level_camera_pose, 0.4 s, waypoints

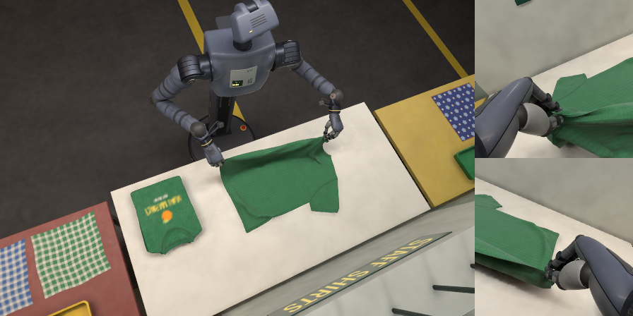R 80 1416 516, 38 93 -3, 38 -18 -91, 0, tips 15 43 124, 22 51 126, 4 50 124, -12 46 122, -28 49 109. L 643 1416 677, -20 90 -40, -36 31 88, 0, tips 16 -36 125, 22 -51 126, 2 -49 126, -13 -47 122, -27 -49 109. Base. Camera 1584, 10 93 35, 99 -11 0
R520854379538593497538482409000t500500500i500500500m500500500r500500500l500500500 L661854419480590460464531588000t500500500i500500500m500500500r500500500l500500500 B500500500

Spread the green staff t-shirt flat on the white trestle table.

R523860374533595500538487408000t504535481i496477489m501492496l500501500 L664862412481593467463524590000t504463481i496522489m503512494
